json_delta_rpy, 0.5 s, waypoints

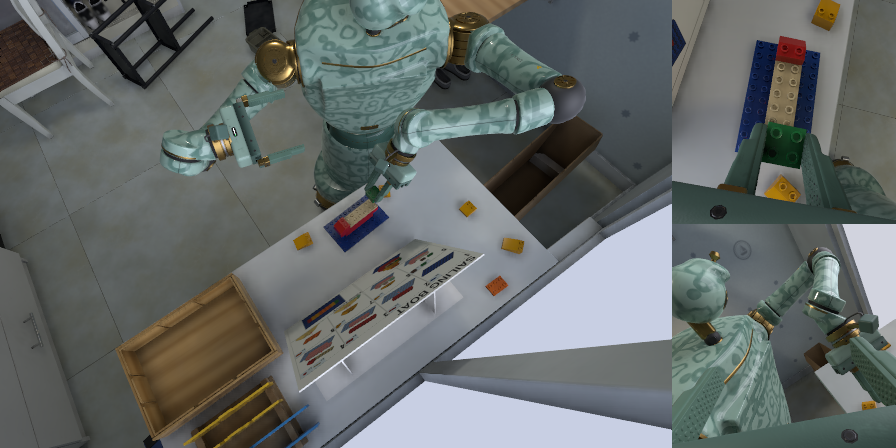R 428 -209 355, -26 96 -11, 94 22 -27, 110. L 484 -38 104, 25 -45 -86, -87 -49 0, 30. Base. Camera 898 -127 942, -38 -2 -93, 11 99 -7

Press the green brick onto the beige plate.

{"right": {"position": {"x": -0.1, "y": 0.3, "z": 0.2}, "rotation": {"roll": 0.0, "pitch": -0.1, "yaw": -0.1}}, "left": {"position": {"x": 7.1, "y": -13.1, "z": -6.6}, "rotation": {"roll": 0.0, "pitch": -0.6, "yaw": 2.2}, "grip": 0.19}}
